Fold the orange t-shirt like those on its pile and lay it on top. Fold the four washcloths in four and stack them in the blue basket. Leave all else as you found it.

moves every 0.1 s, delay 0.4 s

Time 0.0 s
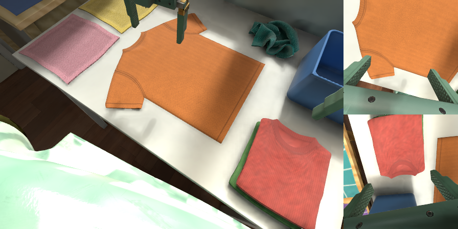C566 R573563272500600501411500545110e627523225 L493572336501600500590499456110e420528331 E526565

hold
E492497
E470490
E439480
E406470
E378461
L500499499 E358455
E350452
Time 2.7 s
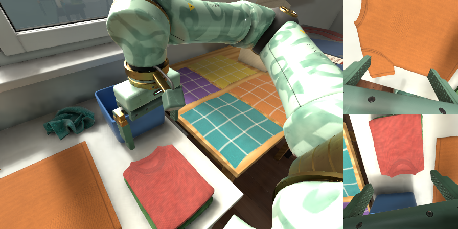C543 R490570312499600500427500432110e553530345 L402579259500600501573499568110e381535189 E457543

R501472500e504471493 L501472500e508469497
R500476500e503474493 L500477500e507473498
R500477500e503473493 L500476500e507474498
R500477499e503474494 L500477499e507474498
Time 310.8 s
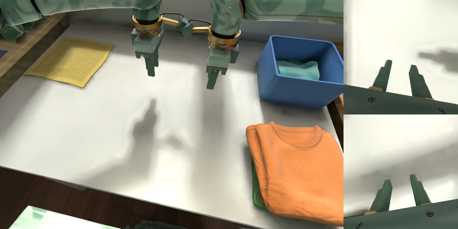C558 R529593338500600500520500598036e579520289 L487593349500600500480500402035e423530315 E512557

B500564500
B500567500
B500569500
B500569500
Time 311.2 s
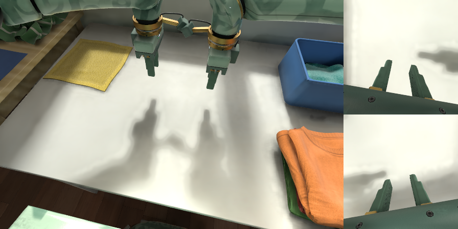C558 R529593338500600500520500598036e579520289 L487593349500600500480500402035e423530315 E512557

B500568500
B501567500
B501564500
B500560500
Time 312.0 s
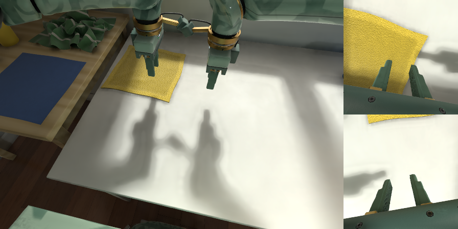C558 R530593338500600500520500598036e579520289 L487593349501600500480500402035e423530315 E512557

B500531500
B500524500
B500516500
hold
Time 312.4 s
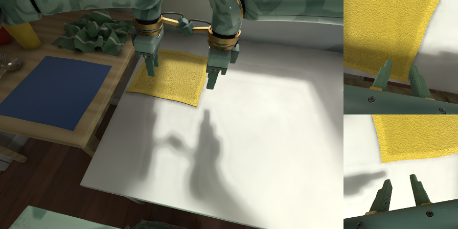C558 R530593338500600500520500598036e579520289 L487593349501600500480500402035e423530315 E512557

hold
hold
hold
hold
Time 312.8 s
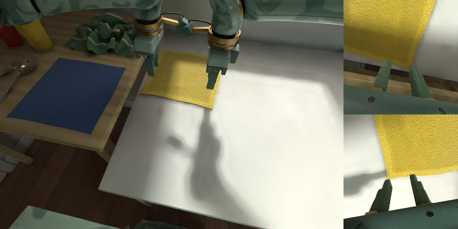C558 R530593338500600500520500598036e579520289 L487593349501600500480500402035e423530315 E512557

R500507500 L499508500
R500515500 L497516500
R500521500 L496523500
R499522500 L496523501
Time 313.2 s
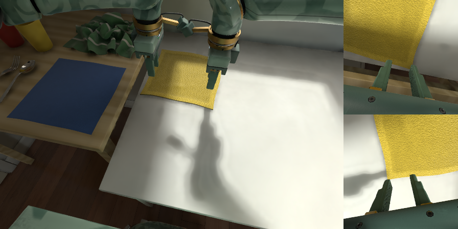C558 R530593338500600500520500598036e579520289 L487593349500600500480500402035e423530315 E512557

R500523499 L496523500
R500522499 L497522500
R500519500 L498520500
R500515500 L499516500
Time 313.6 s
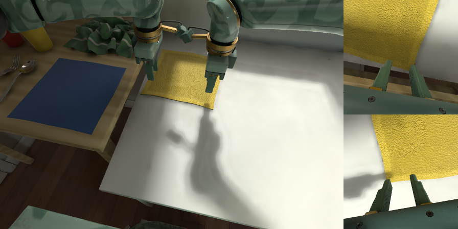C558 R530598338500600500520500598036e579524289 L486599350500600500480500402035e423534315 E512557

R500511500 L500511499
R500508498 L500508498
R502504493 L502503493
R504502487 L505502487500500501500
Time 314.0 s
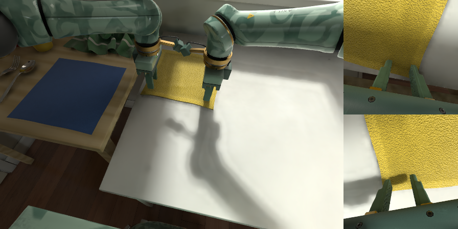C558 R529608338500600500520500598036e578530290 L485608350501600500480500402035e422540315 E512557

R507502482 L507502482
R509502478 L508502479
R510502475 L508502476
R510502473 L509502474
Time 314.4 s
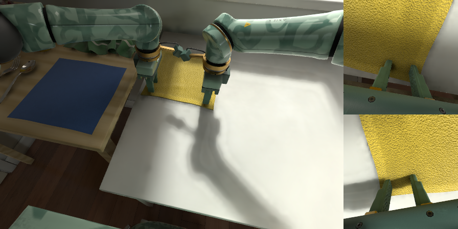C558 R530611338500600500520500598036e578532291 L486612349501600500480500402035e422542315 E512557

R510502471 L510502472
R511502470 L510502471
R511502471 L510502470
R511502470 L510502470
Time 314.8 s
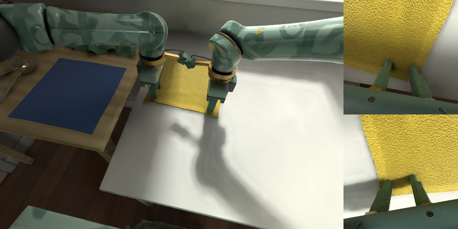C558 R533611330500600501520499598036e585530288 L488612342500600501480501402035e422541315 E512557

R511502471 L510502471
R511502472 L510502473
R510502474 L509502475
R509502476 L508502477
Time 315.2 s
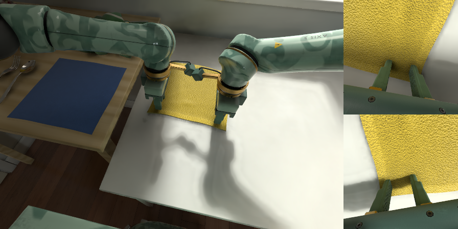C558 R537611318500600501520499598036e594527285 L493612330500600501480501402035e423540315 E512557

R508502479 L507502479
R506502483 L506502483500500500500
R504502489 L504502489
hold
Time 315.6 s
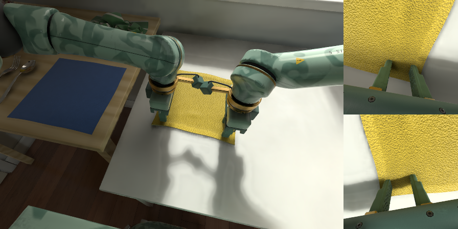C558 R541611308500600501520499598036e601526280 L497612319500600500480500402035e426539316 E512557

hold
hold
R501496499 L500497499
R501491499 L500491499
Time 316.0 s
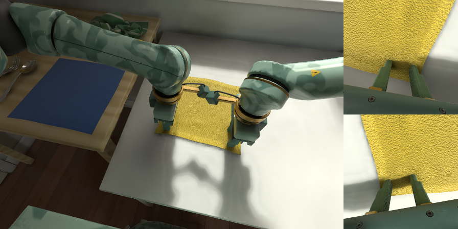C558 R543611301500600501520499598036e604526278 L499612313500600501480501402035e428538317 E512557

R501487501 L500487500
R501487502 L500487502
R501490506500501500500 L501490506499501500500
R502494510499501501500 L503493510
R505497518498501501500 L504495518499502500500
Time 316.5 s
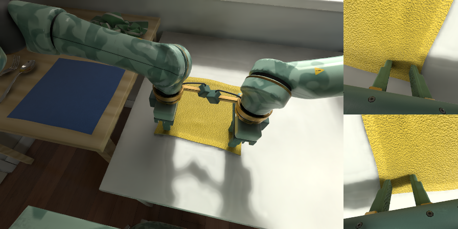C558 R543609301500600500520500598036e604524277 L499610312500600500480500402035e428537316 E512557

R508497525498502500500 L506496525499502500500
R510497532 L508497533498502501500
R512498539499502500500 L509497539
R513498545 L511497544499501500500
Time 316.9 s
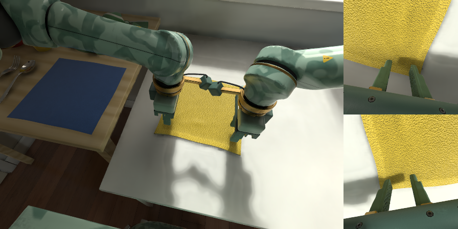C558 R544605303500600500521500598036e605522277 L500606315500600499479499402035e429535316 E512557

R514498547500501500500 L511498547499501500500
R514499548500501500500 L512499549499502500500
R515499548 L512499549
R514499545500501500500 L511500545500501500500
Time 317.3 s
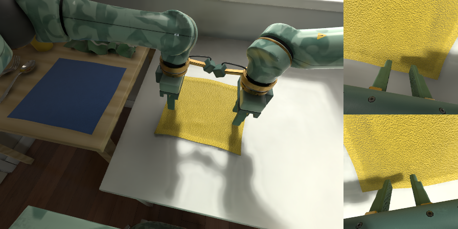C558 R548604317499600497523503597036e602523279 L503604329499600497477497403035e433536317 E512557

R511499539500501500500 L509499539
R506499523 L506500522
L502499508
hold
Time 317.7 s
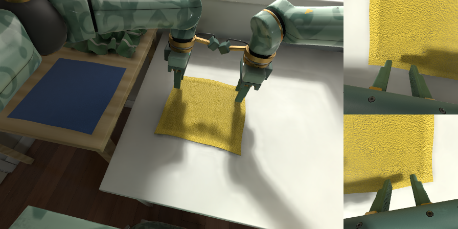C558 R554604337499600495525505597036e594526284 L508604349498600495475494403035e446539317 E512557

hold
R501508500 L501508499
R500515499 L501516499
R499518498500501500500 L502519500
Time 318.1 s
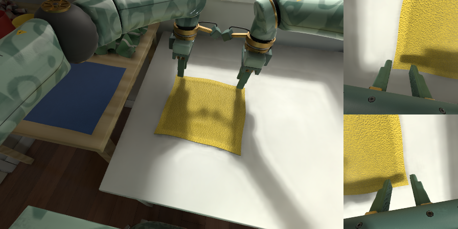C558 R557604348498600494526506596036e587529287 L511604360498600494474494404035e457541315 E512557

R499516498 L502517500500501500500
R500510499 L501510499
hold
R500500499
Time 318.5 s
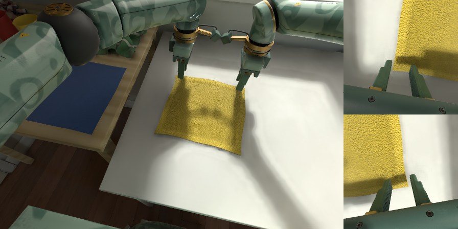C558 R558607348499600495526505596036e587531288 L511607360498600495474495404035e457543315 E512557

hold
hold
hold
hold
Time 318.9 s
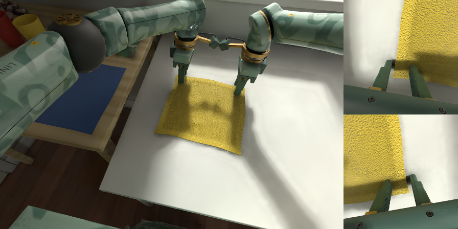C558 R557611347499600495527505596036e587534288 L511612360498600495473495404035e459546314 E512557

R500501499500500500494 L500501499500500500496
R500501498
R499501497500500500494 L500500497500500500491
R499501497 L499500497
R499501497500500500494 L499501497500500500493
R499501496 L499500497
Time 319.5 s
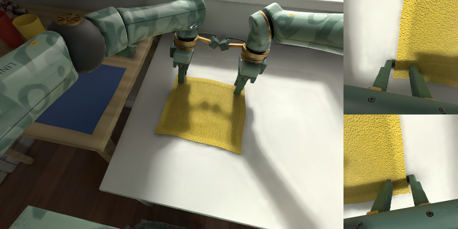C558 R557611347499600495527505596030e587534288 L511612360498600495473495404033e459546314 E512557

R500501496500500500494 L499501497500500500495e496496501
R500501496 L499500496
R500501497500500500494 L499500497500500500494
R499501496500499500494 L499501497500500500494
